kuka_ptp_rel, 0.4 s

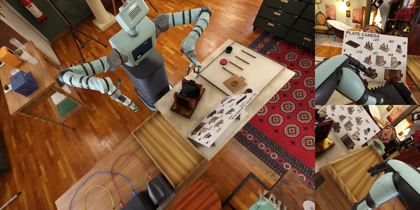R joints 63 119 -34 126 -96 65 -168, 458 -341 291, 0 0 -100, 98 17 0, 81, tips 13 -10 103, 18 89 104, 3 90 105. L joints 83 74 -62 130 53 -62 150, 554 89 240, 27 -75 -61, -94 -33 -1, 35, tips 12 -7 105, 13 -72 105, 5 -36 62. Torso joints 144. Base. Camera 929 -329 1037, -43 13 -89, 64 74 -20

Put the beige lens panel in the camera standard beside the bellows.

R: PTP_REL {A1 0.05, A2 0.18, A3 -0.12, A4 0.08, A5 0.17, A6 -0.19, A7 0.00}
L: PTP_REL {A1 0.06, A2 0.14, A3 0.10, A4 0.10, A5 0.19, A6 -0.03, A7 -0.06}
L: GRIP(34.8)
